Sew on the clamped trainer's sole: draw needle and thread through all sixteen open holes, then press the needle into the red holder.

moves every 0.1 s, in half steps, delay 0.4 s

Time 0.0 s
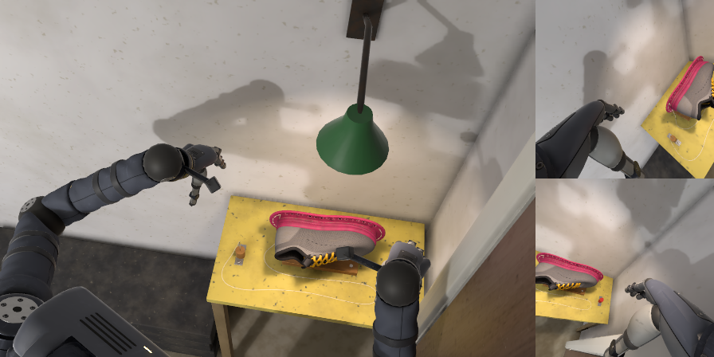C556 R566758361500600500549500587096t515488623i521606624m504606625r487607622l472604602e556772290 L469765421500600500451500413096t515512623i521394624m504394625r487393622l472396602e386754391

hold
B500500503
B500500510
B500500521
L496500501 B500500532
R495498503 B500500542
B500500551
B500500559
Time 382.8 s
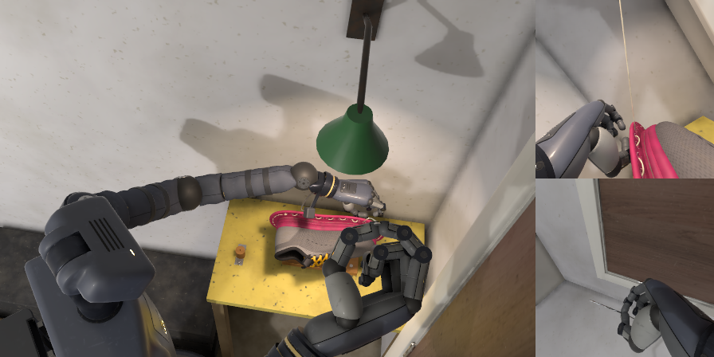C556 R528612312504450586600496493000t517540607i520551608m507544569r490541561l478540556e530713271 L574818429553583485418555514005t517468606i518438608m507457574r490460566l479461559e451804438

R498500499
hold
hold
Rt502504498
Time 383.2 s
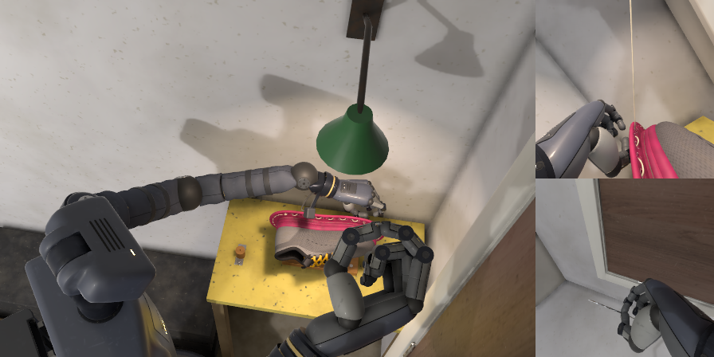C556 R528612312504450586600496493000t517540607i520551608m507544569r490541561l478540556e530713271 L574818429553583485418555514005t517468606i518438608m507457574r490460566l479461559e451804438

hold
hold
hold
hold
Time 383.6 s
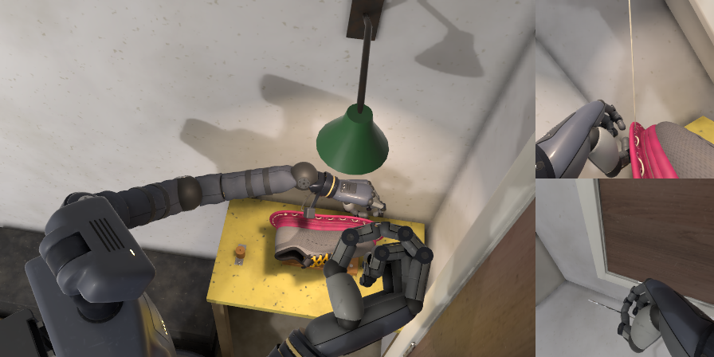C556 R529612312504450586600496493000t517540607i520551608m507544569r490541561l478540556e530713271 L574818429553583485418555514005t517468606i518438608m507457574r490460566l479461559e451804438

R503516510496500502500
R506534519490500503500
R512556531483500502500e512528487
R516572539478500503500e515536484
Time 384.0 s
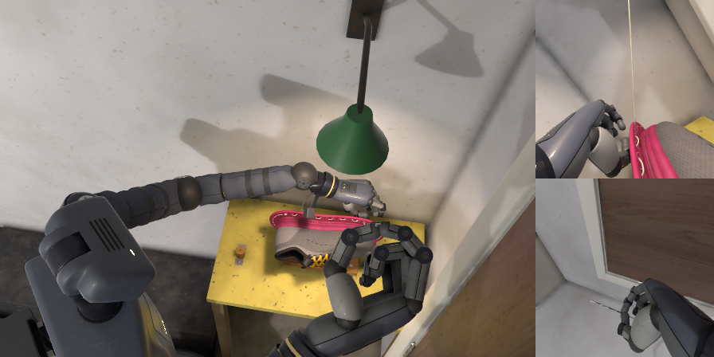C556 R528612312504450586600496493000t517540607i520550608m507544569r490541561l478540556e530713271 L574818429553583485418555514005t517468606i518438608m507457574r490460566l479461559e451804438

R519584544475500504500e517540488
R517588548474500505500e516542489
R517590550474500505500e513540490
R516590552474500505500
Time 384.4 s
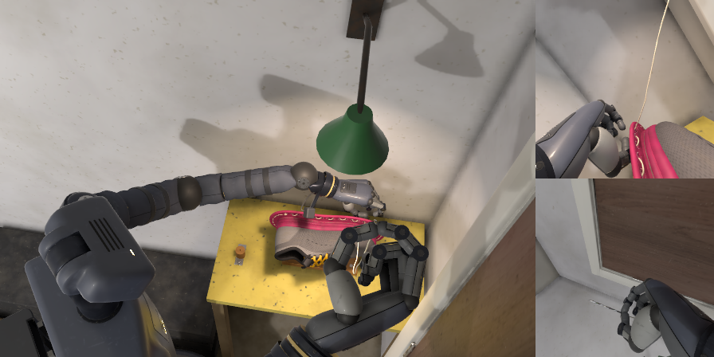C556 R530622317505458591600497493000t517540607i520550608m507544569r490541561l478540556e533719269 L574818429553583485418555514005t517468606i518438608m507457574r490460566l479461559e451804438

R517588550472498504500
R518588549472498504500
R517588550474500505500
R517588550474500505500
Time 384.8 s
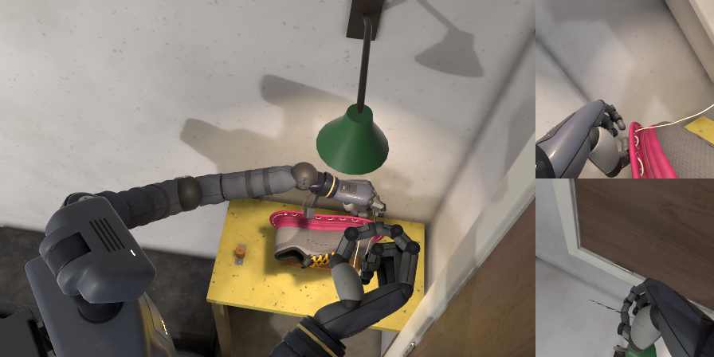C556 R535644330507478597600499493000t517540607i520550608m507544569r490541561l478540556e536728267 L574818429553583485418555514005t517468606i518438608m507457574r490460566l479461559e451805438

R517590550472500504500
R517590550472500504500e505526496
R519590552474500505500
R519588552474500505500
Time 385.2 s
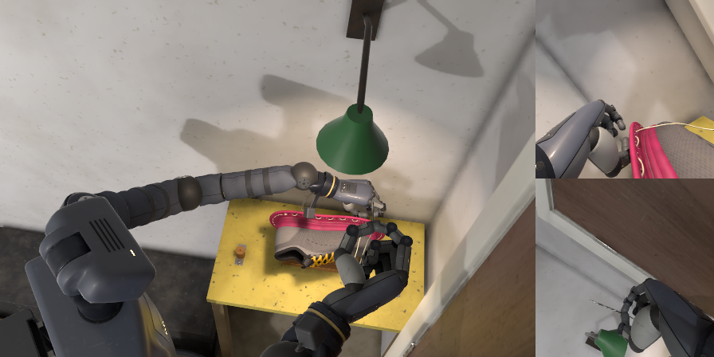C556 R538662339507496600600501493000t517540607i520550608m507544569r490541561l478540556e538735266 L574818429553583485418555514005t517468606i518438608m507457574r490460566l479461559e451805438

R517588553474500505500
R517588553474500505500
R517590553472500504500
R517590550472500504500
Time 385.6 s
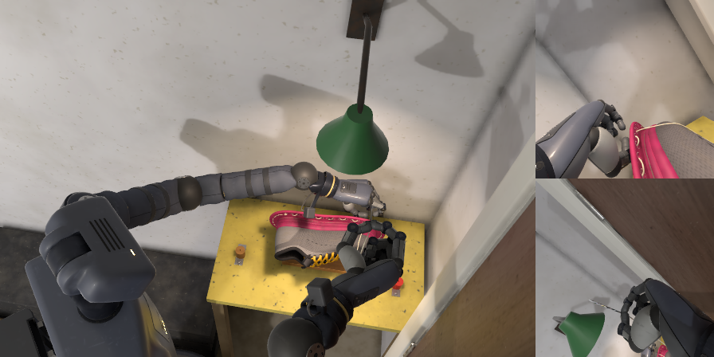C556 R542683350506516599600503493000t517540607i520551608m507544569r490541561l478540556e540741267 L574818429553583485418555514005t517468606i518438608m507457574r490460566l479461559e451804438

R517588550474500505500
R519590552474500505500e508516523
R517590553475500504500e507514528
R517590553475500504500e508518533
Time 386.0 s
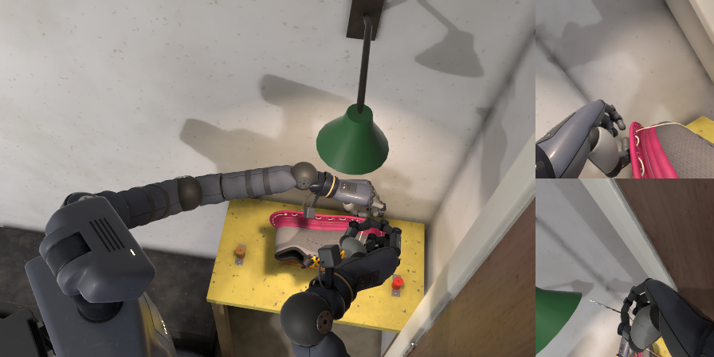C556 R546703362506536593600505492000t517540607i520551608m507544569r490541561l478540556e542746271 L574818429553583485418555514005t517468606i518438608m507457574r490460566l479461559e451804438

R517588553474500505500e507514540
R519590552474500505500
R518592549472500504500
R519594544472500504500
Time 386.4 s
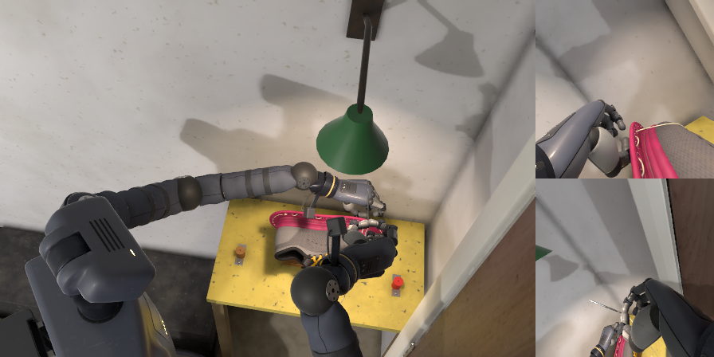C556 R550724373504553584599506491000t517540607i520551608m507544569r490541561l478540556e544750278 L574818429553583485418555514005t517468606i518438608m507457574r490460566l479461559e451804438

R521594538472500504500
R522598534474500505500e501518536
R522600527474500505500e500516527
R522600521472500504500
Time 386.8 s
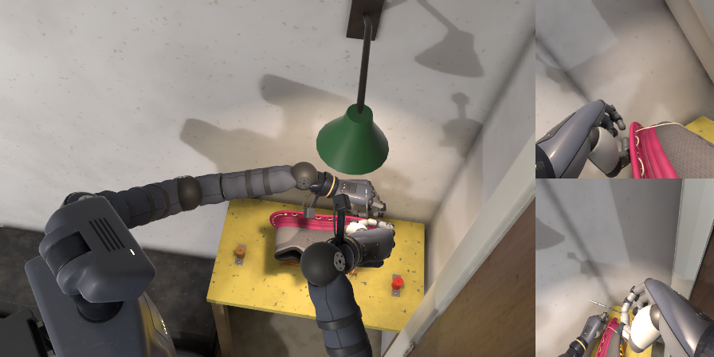C556 R554744383501570572599508490000t517540607i520551608m507544569r490541561l478540556e545754287 L574818429553583485418555514005t517468606i518438608m507457574r490460566l479461559e451804438

R522602517472502504500
R522604517472502504500
R523602520472500504500
R524602521472500504500
